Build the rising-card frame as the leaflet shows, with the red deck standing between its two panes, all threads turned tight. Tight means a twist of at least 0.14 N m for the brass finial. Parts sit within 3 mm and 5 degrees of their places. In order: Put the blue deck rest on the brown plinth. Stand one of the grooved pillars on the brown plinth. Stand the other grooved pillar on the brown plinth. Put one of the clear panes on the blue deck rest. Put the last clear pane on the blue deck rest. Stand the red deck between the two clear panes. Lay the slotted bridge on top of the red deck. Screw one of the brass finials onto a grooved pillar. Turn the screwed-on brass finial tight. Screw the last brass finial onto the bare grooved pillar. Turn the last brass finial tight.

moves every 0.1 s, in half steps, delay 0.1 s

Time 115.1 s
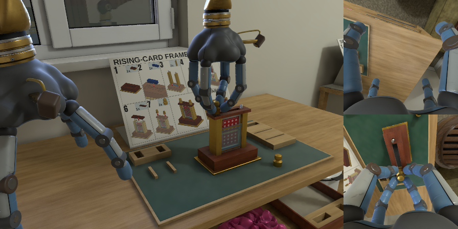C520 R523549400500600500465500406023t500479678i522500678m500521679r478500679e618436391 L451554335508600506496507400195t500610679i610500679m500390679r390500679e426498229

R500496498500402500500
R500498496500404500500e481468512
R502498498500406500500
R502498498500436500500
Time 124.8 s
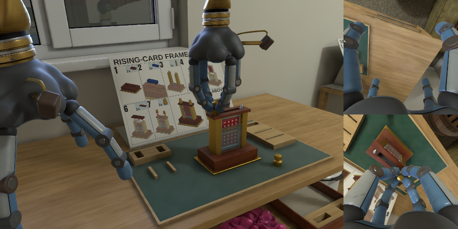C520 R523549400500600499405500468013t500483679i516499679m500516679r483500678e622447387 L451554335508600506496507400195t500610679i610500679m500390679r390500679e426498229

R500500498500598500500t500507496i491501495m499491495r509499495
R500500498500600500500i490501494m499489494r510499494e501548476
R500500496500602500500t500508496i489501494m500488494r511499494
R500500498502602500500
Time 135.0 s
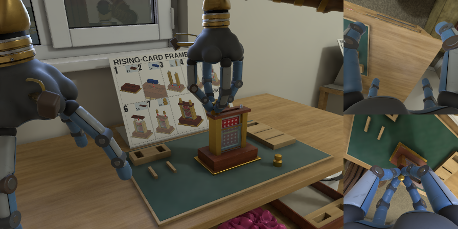C520 R524550400500600500597500522010t500486678i516498678m502516678r486502678e616493353 L451554335508600506496507400195t500610679i610500679m500390679r390500679e426498229

R500500498500506502500
R500500498500528502500t501518489m495474483r524495484
R500500498500548500500e484516482
R498500498500536500500t501518488i473506481r524494484
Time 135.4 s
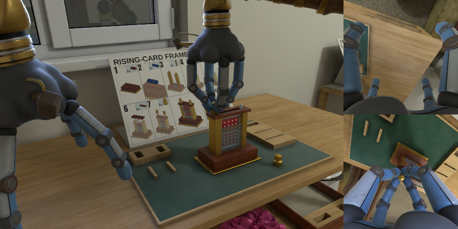C520 R524550400500600499600500509010t500486678i516498678m502516678r486502678e615495352 L451554335508600506496507400195t500610679i610500679m500390679r390500679e426498229

hold
R500500498t501518488i472507481r524493484
Rt501518488
R500500498502506500500t501518488i472508481m493474482
R500500498502528500500t501518489m493474483r524492484
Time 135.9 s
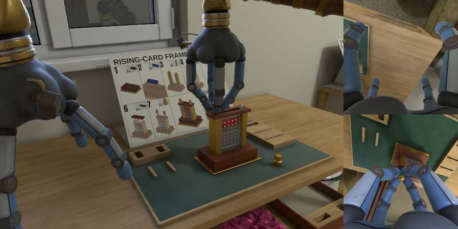C520 R524550400500600500600500499010t500486678i516498678m502516678r486502678e614496350 L451554335508600506496507400195t500610679i610500679m500390679r390500679e426497229

R500500498500548500500t501517489e482518482
R500500498500538502500t502518489i472509481
Rt502518489m492474483
Rt502518489r524490485
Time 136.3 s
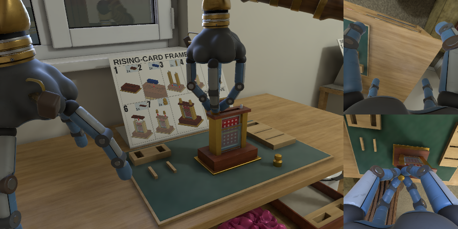C520 R523550400500600500597500475010t500486678i516498678m503515678r486502678e612499347 L451554335508599506496507400195t500610679i610500679m500390679r390500679e426498229

Rt502517489i472510481m491474483
R500500498500504500500t502518489
R500500498500518500500t502518489i472511481m490474483
R498498500500534500500t502518488r523489484e464526466
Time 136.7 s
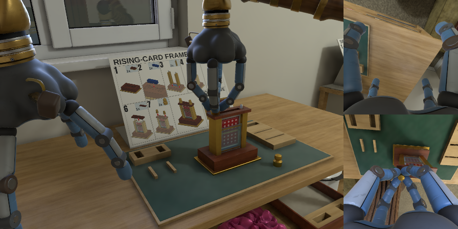C520 R524550400500600500596500472010t500486678i516498678m503515678r487502678e611499347 L451554335508600506496507400195t500610679i610500679m500390679r390500679e426498229

R498498500502540500500t502518488e435546434
R500500496500528500500t502518488i472512480r523488484e446536445
R503500494500514500500t502518488m489474482
Rt502518488
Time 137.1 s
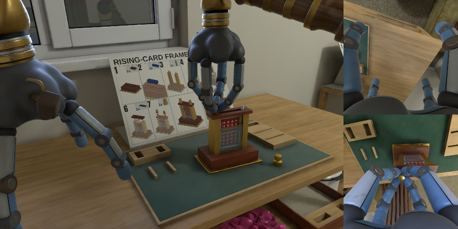C520 R523550400500600499588500452010t500486678i516498678m503515678r486502678e602506337 L451554335508599506496507400195t500610679i610500679m500390679r390500679e426498229

Rt502517488i472513480r523487484
Rt502517488m488474482
R502500498500502500500t501511493i483504489m493483490r515492491
Rt500502500i497502499m499497499r503499499
Rt500499500i501500500m500501500r499500500
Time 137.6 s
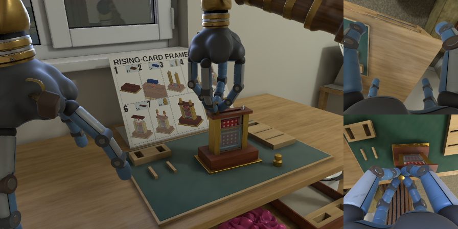C520 R523550400500600500588500452010t500485678i516497677m503515678r486502678e602506336 L451554335508599506496507400195t500610679i610500679m500390679r390500679e426498229

Ri501501500m499502500r498500500
R502500498t500499499i501501499m499502499r498500499
Rt500498500i502501500m499502500r498500500
Rt500492500i508502500m499508500r491499500
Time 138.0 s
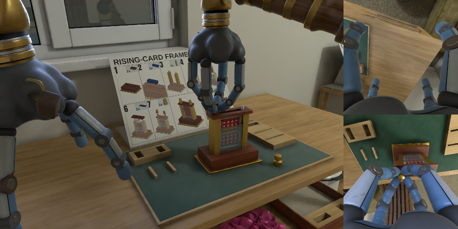C520 R523550399500600500587500451015t500483678i518497678m503518678r484503678e601507336 L451554335508599506496507400195t500610679i610500679m500390679r390500679e426498229

Rt500490501i510503501m498508501r491498501
Rt500492501m498505501
Rt500497501i502501501m498502501
Rt500501500e494500501
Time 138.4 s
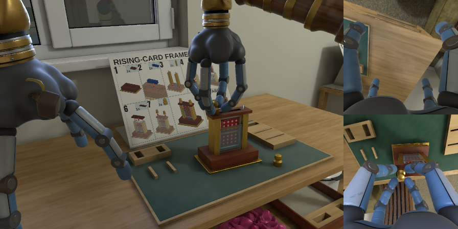C520 R523550399500600500587500451032t500473679i527500678m501525678r475501679e602507336 L451554335508599506496507400195t500610679i610500679m500390679r390500679e426498229

Rt500501500i498500500r499499500e483506490
Re474510483
Re472510481
Re472510481
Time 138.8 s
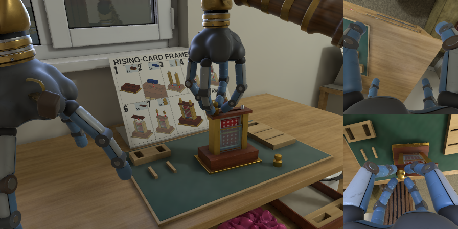C520 R523550400500600499587500451032t500474679i526500679m500525679r474500679e599508333 L451554335508600506496507400195t500610679i610500679m500390679r390500679e426498229

Re474508483
Re476506485
Re476506485
Re477504487
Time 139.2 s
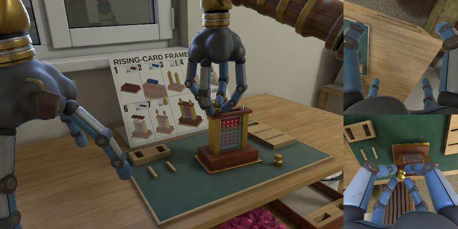C520 R523550399500600499587500451032t500474679i526500679m500525679r474500679e593510328 L451554335508599506496507400195t500610679i610500679m500390679r390500679e426498229

Re477504487
R500498500e479504490
Re479502490
Re481502490
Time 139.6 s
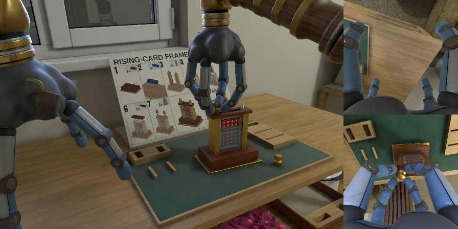C520 R523550400500600500587500451032t500474679i526500679m500525679r474500679e588512324 L451554335508599506496507400195t500610679i610500679m500390679r390500679e426498229

Re481502490
hold
Re483502492
Re479502490
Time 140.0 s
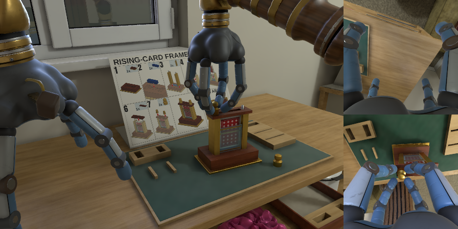C520 R523550400500600500587500451032t500474679i526500679m500525679r474500679e585512322 L451554335508599506496507400195t500610679i610500679m500390679r390500679e426498229

Re481500490
hold
Re483500494
hold
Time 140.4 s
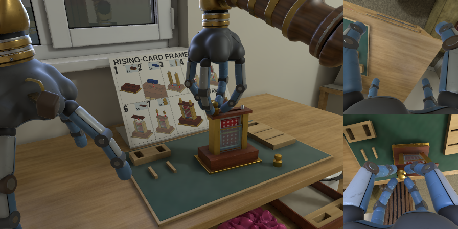C520 R523550400500600500587500451032t500474679i526500679m500525679r474500679e580513319 L451555335508599506496507400195t500610679i610500679m500390679r390500679e426498229

Re483500492
Re481500492
Re481500492
hold
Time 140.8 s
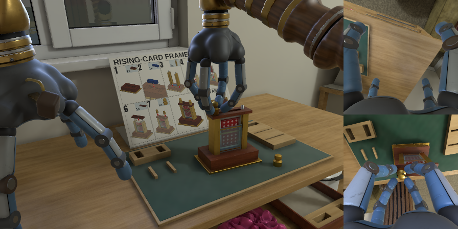C520 R523550400500600500587500451032t500474679i526500679m500525679r474500679e578513317 L451555335508599506496507400195t500610679i610500679m500390679r390500679e426498229

Re485498494
Re481498492
Re481500492
hold
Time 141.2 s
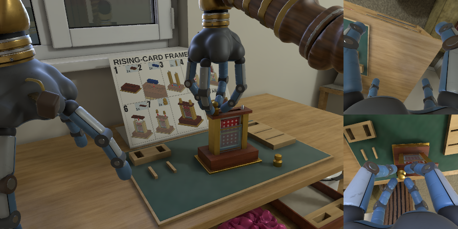C520 R523550399500600500587500451032t500474679i526500679m500525679r474500679e575513315 L451554335508599506496507400195t500610679i610500679m500390679r390500679e426497229

Re483498494
R504498500
Re481498494
Re477498491
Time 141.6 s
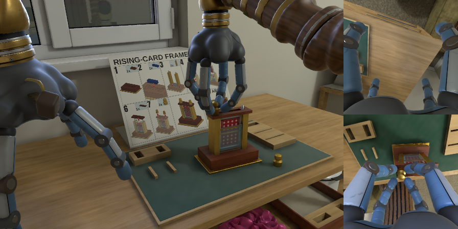C520 R523550400500600500587500451032t500474679i526500679m500525679r474500679e572513313 L451554335508599506496507400195t500610679i610500679m500390679r390500679e426498229

Re477496491
hold
Re481496494
Re475496491
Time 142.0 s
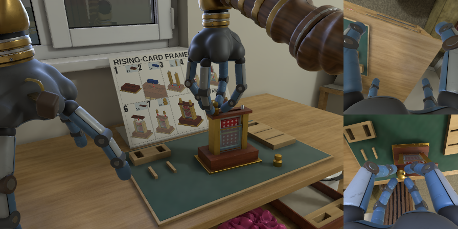C520 R523550400500600500587500451032t500474679i526500679m500525679r474500679e568512311 L451554335508599506496507400195t500610679i610500679m500390679r390500679e426498229

Re475496491
Re477496493
Re477494493
Re475494493
